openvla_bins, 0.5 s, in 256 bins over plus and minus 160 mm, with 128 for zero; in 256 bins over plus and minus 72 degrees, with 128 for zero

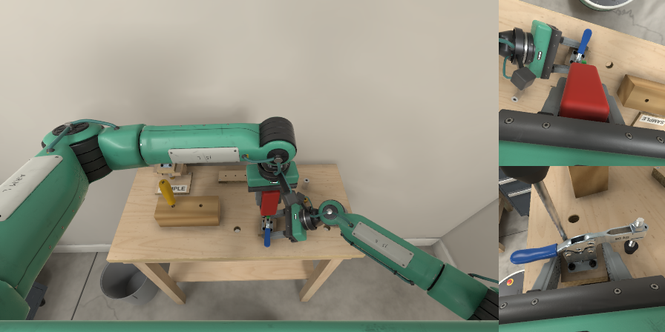R 54 190 770, -86 27 43, 8 -76 64, 56. L 49 85 628, -1 64 77, -99 8 -8, 42. Base. Head 0 50. Camera 731, 0 -64 -77

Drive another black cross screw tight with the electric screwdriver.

128 128 128 128 128 128 106 127 132 133 128 128 128 74 128 128 128 128 128
